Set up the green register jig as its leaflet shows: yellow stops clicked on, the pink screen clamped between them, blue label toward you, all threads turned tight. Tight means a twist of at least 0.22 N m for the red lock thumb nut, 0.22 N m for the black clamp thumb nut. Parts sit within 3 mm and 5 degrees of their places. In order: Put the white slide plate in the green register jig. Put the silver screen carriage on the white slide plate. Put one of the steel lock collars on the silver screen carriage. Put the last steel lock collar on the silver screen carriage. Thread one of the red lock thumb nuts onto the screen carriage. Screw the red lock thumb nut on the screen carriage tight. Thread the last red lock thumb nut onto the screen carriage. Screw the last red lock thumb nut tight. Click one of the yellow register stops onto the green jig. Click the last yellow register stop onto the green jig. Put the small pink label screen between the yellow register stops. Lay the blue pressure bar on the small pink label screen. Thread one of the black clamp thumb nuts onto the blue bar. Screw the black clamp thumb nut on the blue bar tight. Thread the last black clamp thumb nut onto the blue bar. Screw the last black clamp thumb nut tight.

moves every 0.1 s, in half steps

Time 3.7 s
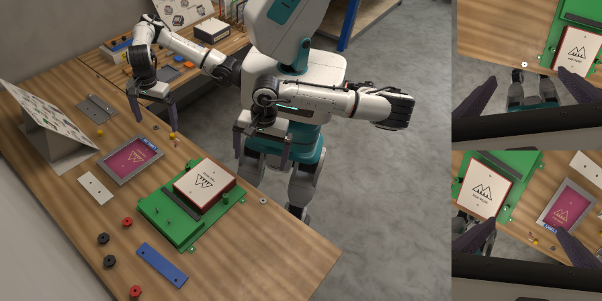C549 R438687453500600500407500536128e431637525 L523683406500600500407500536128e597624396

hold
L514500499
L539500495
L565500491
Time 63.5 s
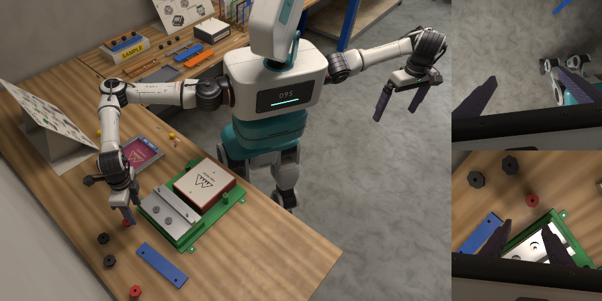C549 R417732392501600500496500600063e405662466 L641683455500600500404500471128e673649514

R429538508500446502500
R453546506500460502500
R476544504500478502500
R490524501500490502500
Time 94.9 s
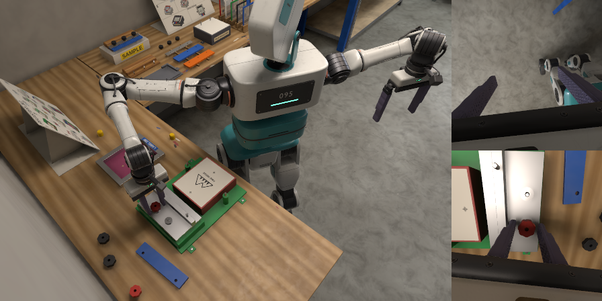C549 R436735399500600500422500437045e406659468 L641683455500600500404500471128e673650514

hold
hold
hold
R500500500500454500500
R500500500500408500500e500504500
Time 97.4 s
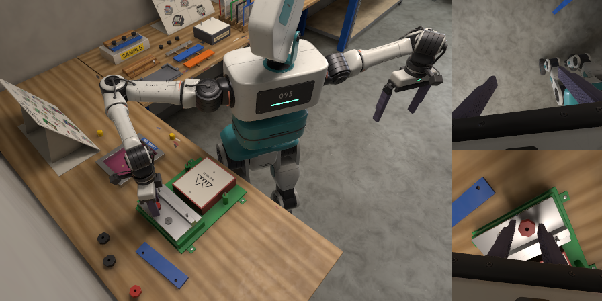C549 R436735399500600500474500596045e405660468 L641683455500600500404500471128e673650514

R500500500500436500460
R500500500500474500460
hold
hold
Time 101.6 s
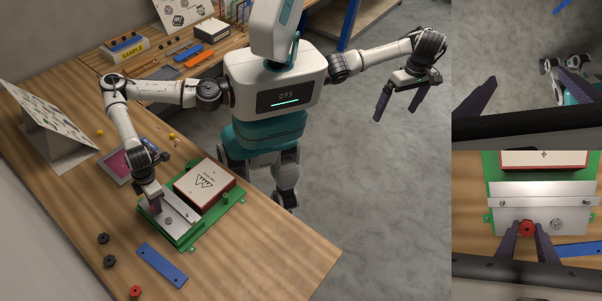C549 R436735399500600500561500420032e406659468 L641683455500600500404500471128e673650514

R500500500500518500500
R500500500500532500500
R500500500500526500500
hold
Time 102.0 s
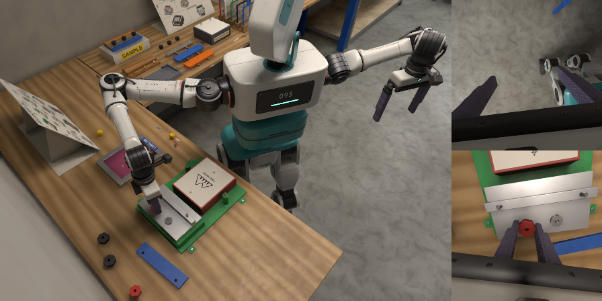C549 R436735399500600500549500413032e406658468 L641683455500600500404500471128e673650514

hold
R500500500500504500515
hold
hold
hold
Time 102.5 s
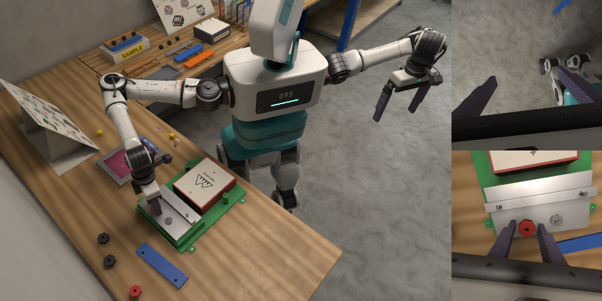C549 R436735399500600500549500413047e406658468 L641683455500600500404500471128e673650514

R500496498
R499476490
R498458478500496500500
R495466467500472500500
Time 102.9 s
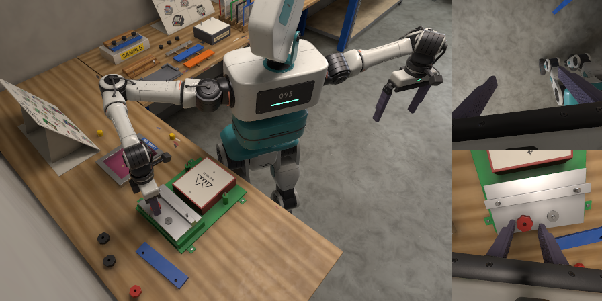C549 R435730397500600500549500413047e406659466 L641683455500600500404500471128e673650514

R494484457500446500505e501518458
R494496453500434500500e501520458
R494498453500432500508
R494498453500432502500
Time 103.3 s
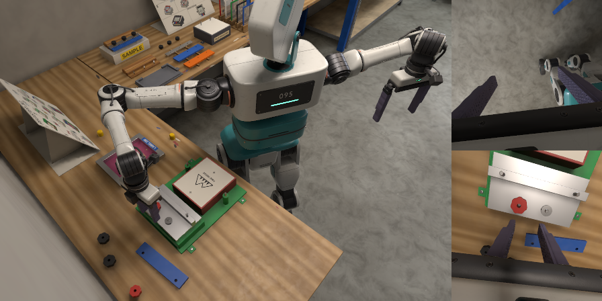C549 R434728387500600500583500444055e406662457 L641683455500600500404500471128e673650514

R494500453500432502500
R494502453498432500500
R494502455498432500505
R494500455500432500500
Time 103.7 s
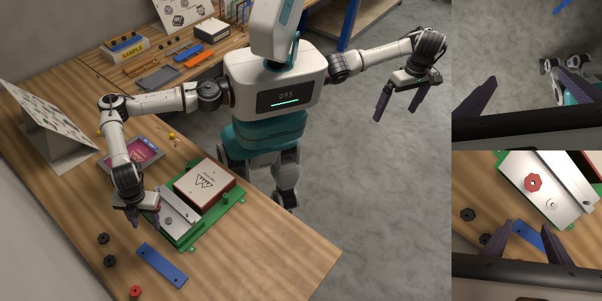C549 R433728377500600500600500493060e408665448 L641683455500600500404500471128e673650514

R494500453500432502500
R494502451498432502500
R494502453498432500503
R494502453500432500500
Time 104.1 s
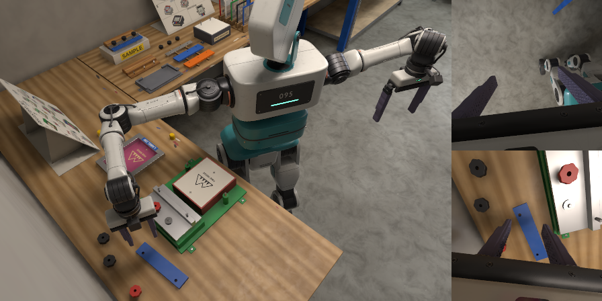C549 R431728366500600500590500543063e411668438 L641683455500600500404500471128e673650514

R494504453500432500500
R494506453498432500500
R494504455498432502500
R494504453498432502500
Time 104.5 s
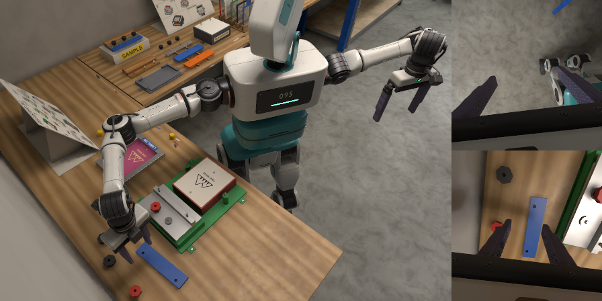C549 R430729356500600500556500583063e415671429 L641683455500600500404500471128e673650514

R494508453500432500500e523500460
R496510455500432500500e525498464
R496510453498432502500e527506464
R494514455500432502500
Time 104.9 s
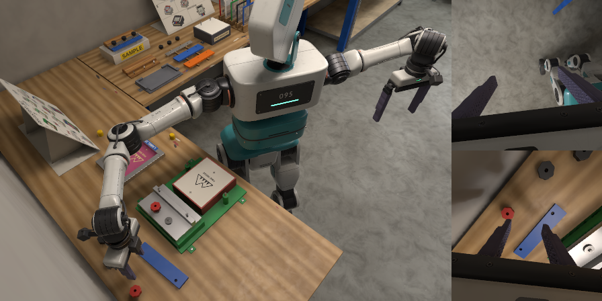C549 R429731346500600500508500600063e421672420 L641683455500600500404500471128e673650514

R494516457500432502500
R493520459498432500500
R495526461498434500500
R497534470498448502500
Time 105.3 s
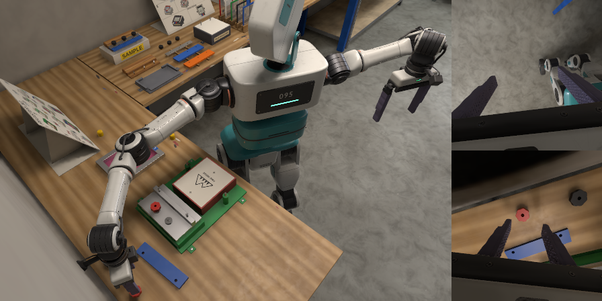C549 R427736337501600500458500591063e429673412 L641683455500600500404500471128e673650514

R498538480500464502500
R497524490500480502500
R498508496
hold
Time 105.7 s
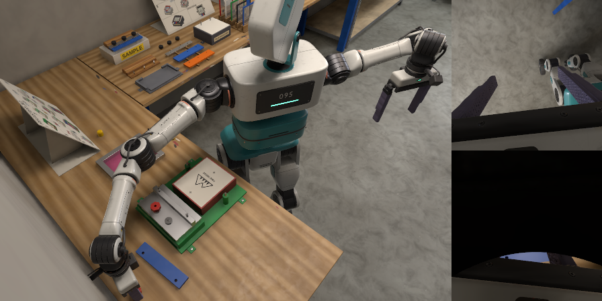C549 R427741334500600500442500582063e432675409 L641683455500600500404500471128e673650514

hold
R498522500500496500486
R496546500500490498500
R496548500
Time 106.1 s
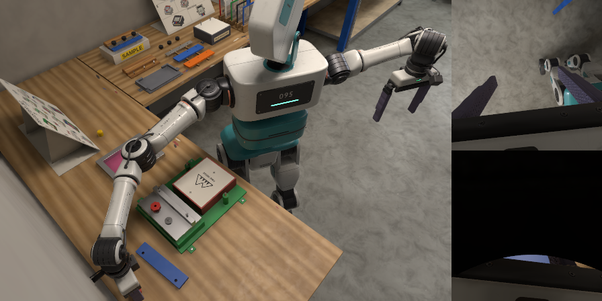C549 R427746334500600500440500580063e432677409 L641683455500600500404500471128e673650514

R498536500498498500500
R500518500
hold
R500500500
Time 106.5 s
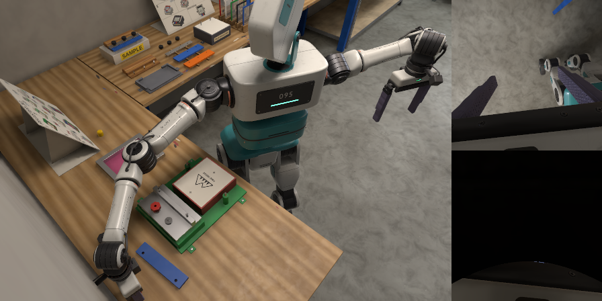C549 R426751334500600499439501579049e432679410 L641683455500600500404500471128e673650514

R500500500500500500460
R500500500500500500460
R500500500500500500490
R500500500500500500490
R500500500500500500490
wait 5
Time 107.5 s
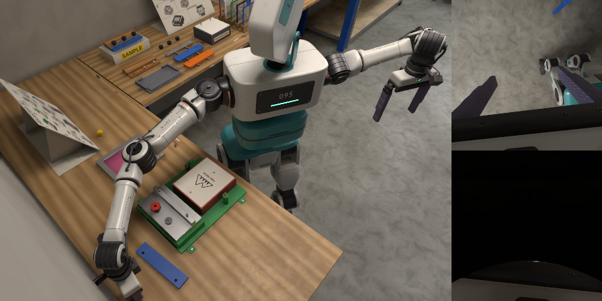C549 R426751334500600499439501579034e432679410 L641683455500600500404500471128e673650514

R500474500
R500448500500498500500
R501430506500490500500
R505424512502478500500
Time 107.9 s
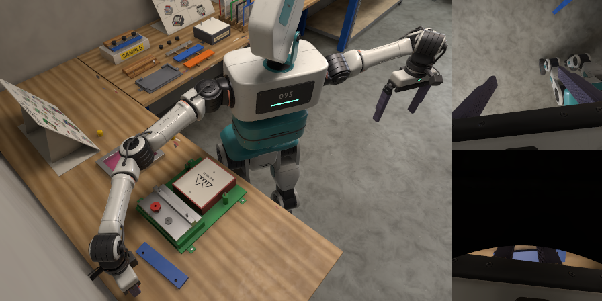C549 R427739335500600499434501575034e431675410 L641683455500600500404500471128e673650514

R508428523502470500500
R513438533502464500500
R518450546500462500500
R523462558502462498500
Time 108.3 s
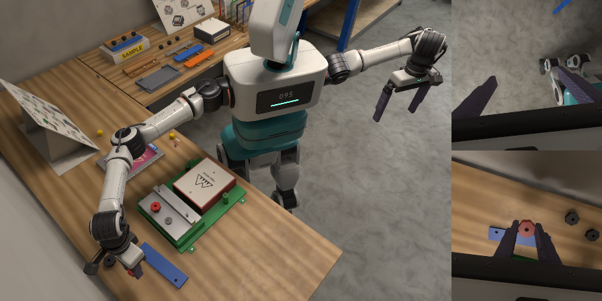C549 R430726343500600499416500555034e424671417 L641683455500600500404500471128e673650514

R525476564502462498500
R527486566502462498500
R528494571502462498500
R528498571502462498500
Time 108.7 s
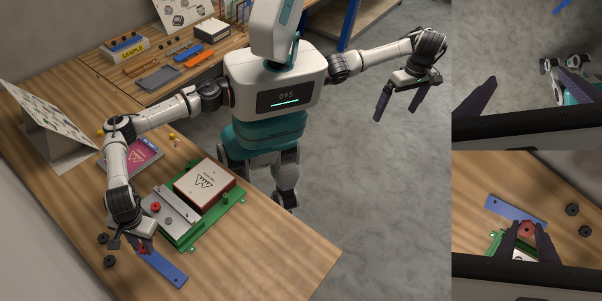C549 R436723358500600499404500528034e416669428 L641683455500600500404500471128e673650514

R526502570502462500500
R526502570502462500500
R528500569502462498500
R528502569502462498500
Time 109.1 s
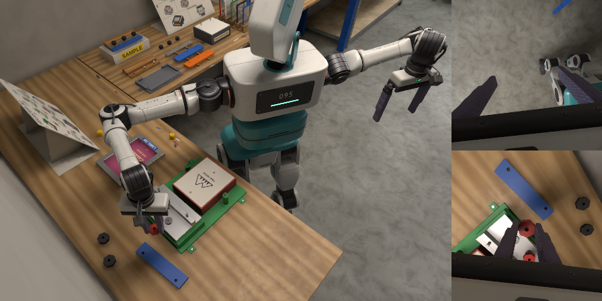C549 R442723374499600499400499499034e410667440 L641683455500600500404500471128e673650514

R528506569502462498500
R527512566502464498500
R520528554502470498500
R515540537502478498500
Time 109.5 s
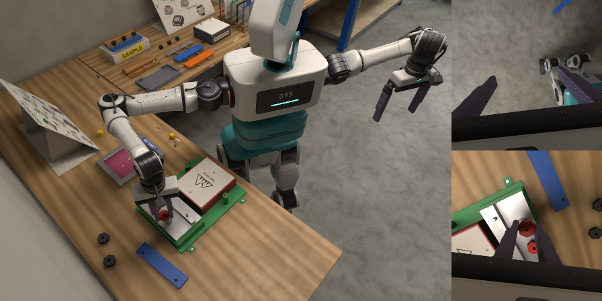C549 R447728387500600500403500474034e407665450 L641683455500600500404500471128e673650514

R508532519
R501518506500498500500
R500508500
hold
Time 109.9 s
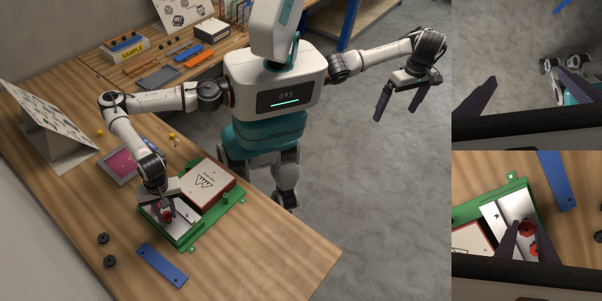C549 R447731388500600500404500472034e407664452 L641683455500600500404500471128e673650514

hold
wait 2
R500502500
R500506500
R500510500
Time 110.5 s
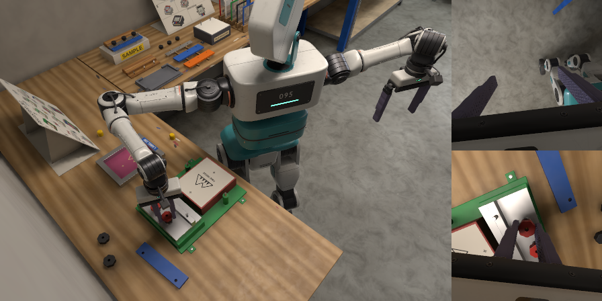C549 R447732388500600500404500472034e407664451 L641683455500600500404500471128e673650514

R500510500
R500510500
R500510500
hold
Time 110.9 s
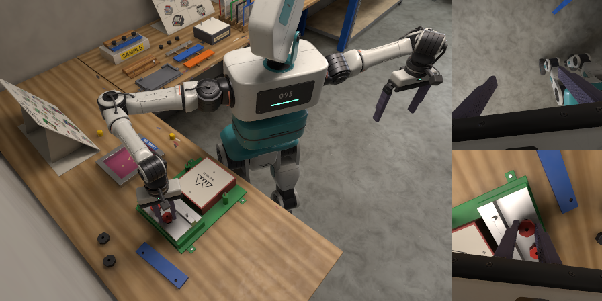C549 R447734388500600500404500472034e407664451 L641683455500600500404500471128e673650514

R500508500
hold
R500500498
hold
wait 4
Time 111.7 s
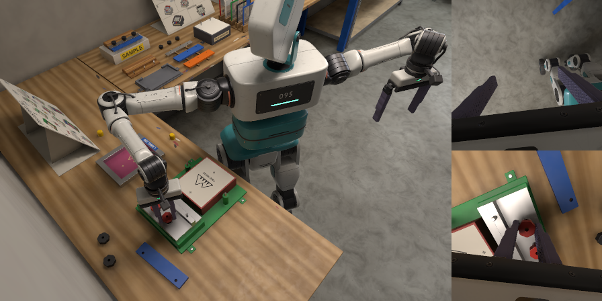C549 R447734388500600500404500472034e407664451 L641683455500600500404500471128e673650514

R500502498500544500500
R500502498500590500500
R500504498500606500500
R500504498500608500500
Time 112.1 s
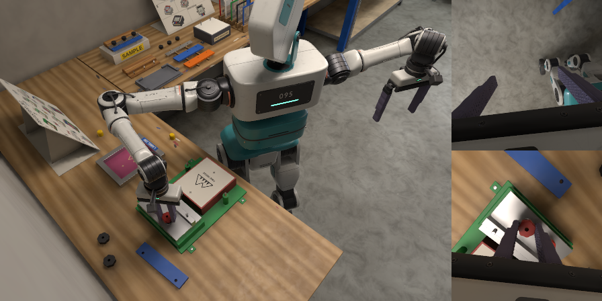C549 R447734388500600500403500524034e407664451 L641683455500600500404500471128e673650514

R500504498500610500500
R500502498500610500500
R500502498500608500500
R500502498500608500500
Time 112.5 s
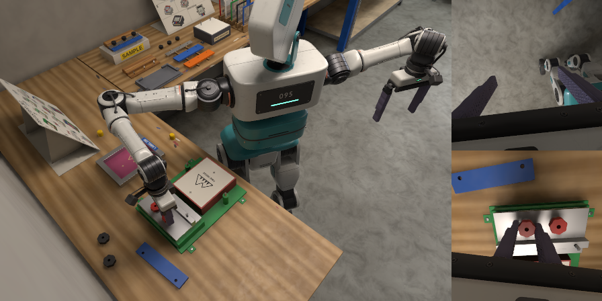C549 R447734388500600500452500588034e407663452 L641683455500600500404500471128e673650514

R500502498500608500500
R502502498500608500500e500504496
R502502498500610500500
R502500498500608500500
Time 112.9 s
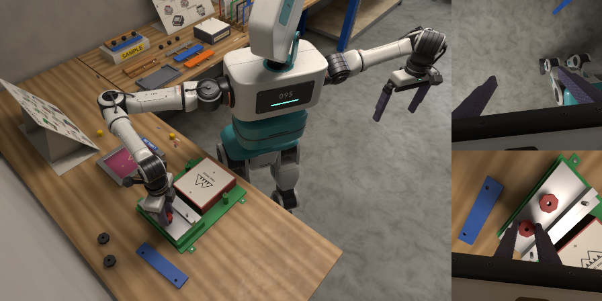C549 R447734388500600500531500595034e407664452 L640683455500600500404500471128e673650514

R500500498500608500500
R500500498500608500500
R500500498500610500500
R500500498500610500500e500508494
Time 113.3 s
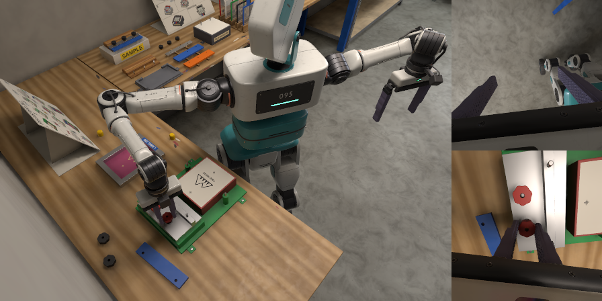C549 R447734388500600500591500542034e407663452 L641683455500600500404500471128e673650514

R500498498500608500500
R500498496500608500500
R500498498500610500500
R500498498500610500500
